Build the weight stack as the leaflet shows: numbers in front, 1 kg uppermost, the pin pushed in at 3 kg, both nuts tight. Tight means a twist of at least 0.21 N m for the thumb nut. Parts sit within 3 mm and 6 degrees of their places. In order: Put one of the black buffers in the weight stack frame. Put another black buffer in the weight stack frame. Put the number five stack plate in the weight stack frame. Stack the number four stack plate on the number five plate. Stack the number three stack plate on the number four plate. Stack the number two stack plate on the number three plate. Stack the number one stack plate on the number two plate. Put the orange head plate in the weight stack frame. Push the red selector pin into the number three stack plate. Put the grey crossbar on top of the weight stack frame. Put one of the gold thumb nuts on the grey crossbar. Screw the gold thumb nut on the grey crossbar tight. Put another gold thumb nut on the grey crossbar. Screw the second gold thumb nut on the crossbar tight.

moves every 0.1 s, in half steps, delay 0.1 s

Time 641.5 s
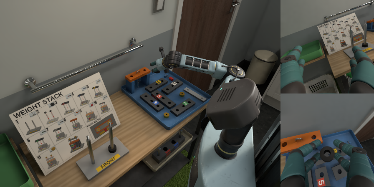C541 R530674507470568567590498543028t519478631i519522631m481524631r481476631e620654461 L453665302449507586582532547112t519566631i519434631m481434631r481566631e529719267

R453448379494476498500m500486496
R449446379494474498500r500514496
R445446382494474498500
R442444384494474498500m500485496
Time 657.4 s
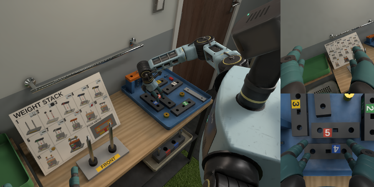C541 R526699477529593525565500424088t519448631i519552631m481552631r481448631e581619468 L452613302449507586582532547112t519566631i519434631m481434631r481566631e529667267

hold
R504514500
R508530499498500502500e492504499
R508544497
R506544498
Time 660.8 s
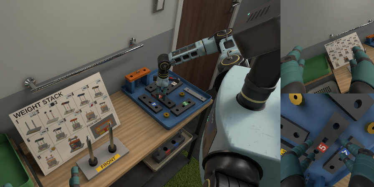C541 R539701480504600503474504404064t519460631i519540631m481540631r481460631e603610468 L453613302449507586583532547112t519566631i519434631m481434631r481566631e529667267

R515498507494524506500
hold
hold
hold
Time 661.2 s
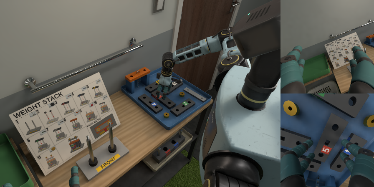C541 R542701481500600500459500409064t519460631i519540631m481540631r481460631e606607467 L452613302449507586582532547112t519566631i519434631m481434631r481566631e529667267

Rt500509500i500510500m500493500r500490500
Rm500491500
hold
hold
hold
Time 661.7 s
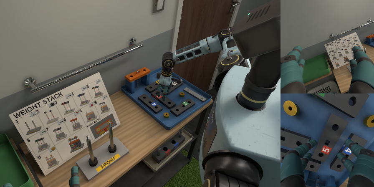C541 R542701481500600500460500409065t519469631i519549631m481532631r481451631e606607467 L453613302449507586582532547112t519566631i519434631m481434631r481566631e529667267

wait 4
R502514498
R502532500
R502546500
R504550500500502500500
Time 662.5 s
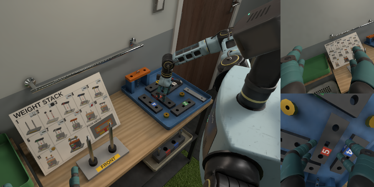C541 R542704481500600500460500409065t519469631i519550631m481531631r481450631e605608467 L453613302449507586582532547112t519566631i519434631m481434631r481566631e529667267

R502544498
R502532498
R502518498
hold
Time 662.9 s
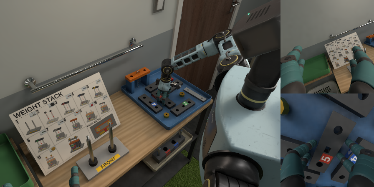C541 R542711481500600499459500409065t519469631i519550631m481531631r481450631e602611468 L452613302449507586582532547112t519566631i519434631m481434631r481566631e529667267

hold
hold
Rt500505500i500496500m500495500r500505500
hold
Rt500505500i500496500m500495500r500505500
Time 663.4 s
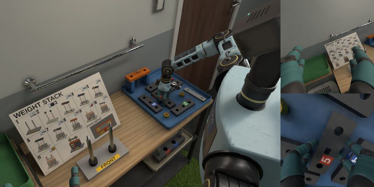C541 R542712481500600500459500409061t519471631i519548631m481530631r481452631e602611468 L453613302449507586582532547112t519566631i519434631m481434631r481566631e529667267

Rt500505500i500496500m500500499r500505500
Rt500501500i500496500r500505500
Ri500501500r500501500
Rt500510497i500484500m500483496r500515499
Rt500521492i500467495m500468489r500531495
R500496498t500527488i500454489m500459481r500543489
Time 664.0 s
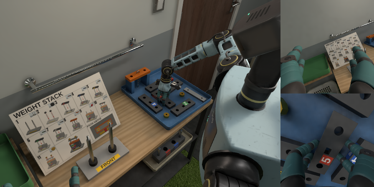C541 R542712481500600500459500409054t519475631i519545631m481527631r481458631e602611468 L453613302449507586582532547112t519566631i519434631m481434631r481566631e529667267

R500482498t500526489i500456489
R500462498
R502434498i500459489
R502416498r500538489
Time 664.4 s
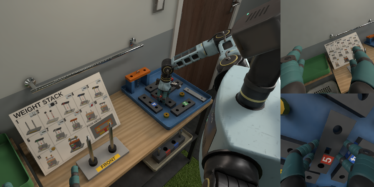C541 R542709482500600500459500409050t519476630i519542631m481527631r481461631e603611468 L452613302449507586583532547112t519566631i519434631m481434631r481566631e529667267

R502412496
R500428498
R500454498
R500476498
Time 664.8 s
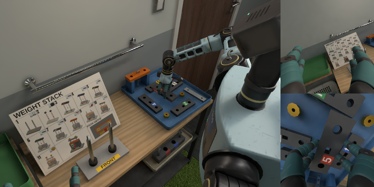C541 R542697481500600500459500409050t519476630i519542631m481527631r481461631e608606467 L453613302449507586582532547112t519566631i519434631m481434631r481566631e529667267

hold
hold
hold
R493484484500494500500
R482474469500488500500
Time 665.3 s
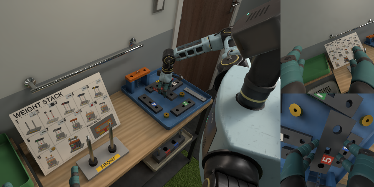C541 R542696481500600500459500409050t519476630i519542631m481527631r481461631e608605466 L452613302449507586582532547112t519566631i519434631m481434631r481566631e529667267

R466458444500476502500
R452446423500468502500
R441438406500460500500
R435432398500458500500
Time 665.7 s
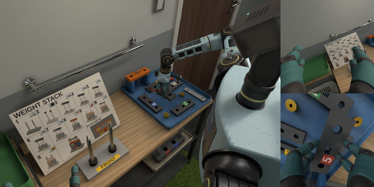C541 R537691474499600500470500405050t519476630i519542631m481527631r481461631e607606467 L452613302449507586582532547112t519566631i519434631m481434631r481566631e529667267

R430428395500456500500
R432426395500456500500
R432426393500454500500e425518511
R432428393500454500500e412514508
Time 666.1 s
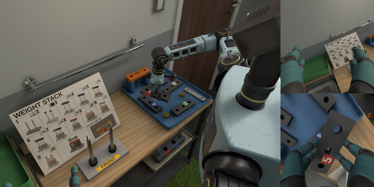C541 R525680457500600500494500400050t519476630i519542631m481527631r481461631e600609468 L452613302449507586582532547112t519566631i519434631m481434631r481566631e529667267

R430428393500454500500
R432428395500456500500
R432428395498456502500
R432428393498456502500
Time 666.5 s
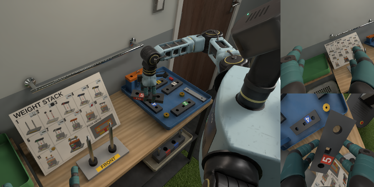C541 R514669439500600501521500402050t519476630i519542631m481527631r481461631e584612469 L452613302449507585582532547112t519566631i519434631m481434631r481566631e529667267

R432430393498454502500
R432434391500454500500
R430444389500452500500e376488451
R428456387500452502500e381490440
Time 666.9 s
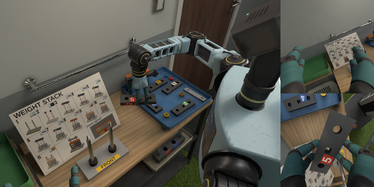C541 R502658421500600500547500412050t519476630i519542631m481527631r481461631e564612465 L452613302449507585582532547112t519566631i519434631m481434631r481566631e529667267

R426472383500450502500e387492430
R426486383500450502500t499525490i501460489m501460481r501538489e394494421
R426502383500450502500e402496413
R426508385498450502500e411498406
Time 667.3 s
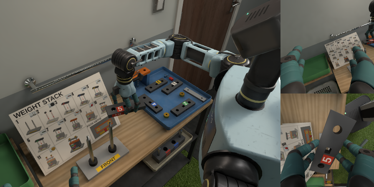C541 R489653402500600500570500429050t519476630i519542631m481527631r481461631e543611453 L452613302449507585582532547112t519566631i519434631m481434631r481566631e529667267

R430512391498454502500e421498401
R437512400498458502500e435496406
R450508421500466504500
R466504446500476504500
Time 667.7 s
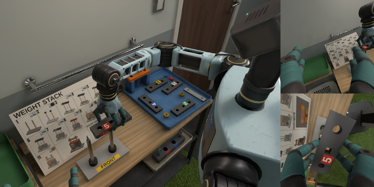C541 R476656382501600500587499451050t519476630i519542631m481527631r481461631e529611437 L452613301449507585582532547112t519566631i519434631m481434631r481566631e529667267

R482498473
hold
hold
hold
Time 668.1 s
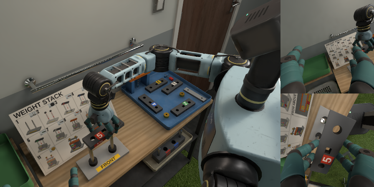C541 R471657375500600500592500461050t519476630i519542631m481527631r481461631e525610429 L452613301449507586583532547112t519566631i519434631m481434631r481566631e529667267

hold
R504494500
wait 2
R506492504
hold
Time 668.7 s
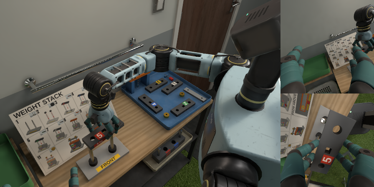C541 R471657375500600500592500461050t519476630i519542631m481527631r481461631e525610429 L452613301449507586583532547112t519566631i519434631m481434631r481566631e529667267

hold
hold
hold
R493496513498502500500
R482496525498506498500
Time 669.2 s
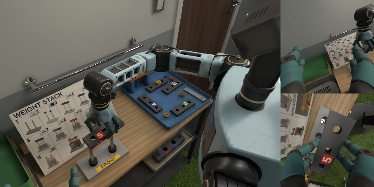C541 R471657376500600500592500461050t519476630i519542631m481527631r481461631e525610430 L452613301449507586583532547112t519566631i519434631m481434631r481566631e529667267

R473500538496512498500
R469502540496514498500
R476512532
R485520521498506502500
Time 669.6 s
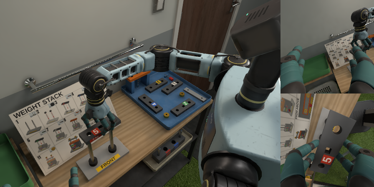C541 R466659381501600498589498455050t519476630i519542631m481527631r481461631e526611430 L452613301449507586583532547112t519566631i519434631m481434631r481566631e529667267

R497530508t500524491i501460489m501460481r501537489
R502534504i501460489m501460481r501537489
R504538502i501461489m501460481r501537489
R504544502t499525491i501461490m501460482r501537489
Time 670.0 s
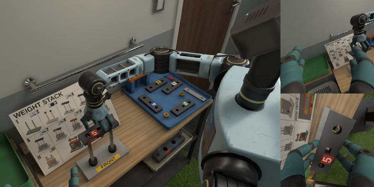C541 R465665383500600497589498454050t519476630i519542631m481527631r481461631e526613430 L452613301449507586583532547112t519566631i519434631m481434631r481566631e529667267

R502562502500500500500i501461490m501460482r501537489
R504582500i501461490m501460482r501537489
R502596500i501461490m501460481r501537489
R504602500i501461490m501460481r501537489
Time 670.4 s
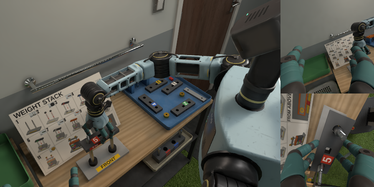C541 R465677383501600498589498454050t518476631i519541631m481527631r481461631e526618430 L452613301449507586583532547112t519566631i519434631m481434631r481566631e529667267

R504602502i501461490m501460481r501537489
R504596502i501461490m501460481r501537489
R504576502
R504554500
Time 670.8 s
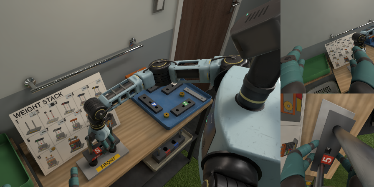C541 R465696383501600497588498453050t518475631i519541631m481527631r481462631e527626427 L452613301449507586583532547112t519566631i519434631m481434631r481566631e529667267

R502534500
R502522500
R502510500
hold
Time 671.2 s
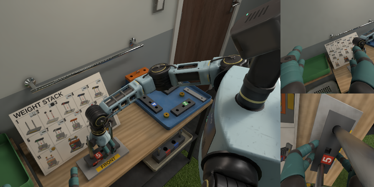C541 R465703383501600498588498453050t518475631i519541631m481527631r481462631e528629424 L452613301449507586583532547112t519566631i519434631m481434631r481566631e529667267

R504496502
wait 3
Rt500507498i500488499m501480494r500512499
Rt500491500i500513499m500506500r500485499
Rt500488500i500515498m500509500r500485499
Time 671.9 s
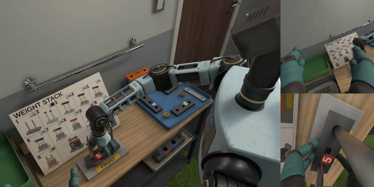C541 R465704383501600498589498454051t518474631i519542631m481527631r481460631e528630424 L452613301449507586583532547112t519566631i519434631m481434631r481566631e529667267

Rt500487500i500515498m500511500r500485498
R502504502t500497500i500507499m500505500r500492499
Rt500504500i500499501m500499500r500499500
Rt500506500i500495501m500495500r500503501
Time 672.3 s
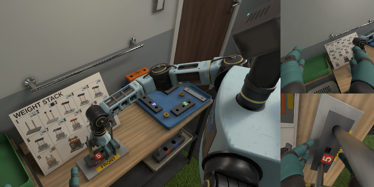C541 R465703383500600497589498454076t518464631i519555630m481536631r481446630e528630424 L452613301449507586583532547112t519566631i519434631m481434631r481566631e529667267

Rr500504501
hold
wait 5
R500498500
hold
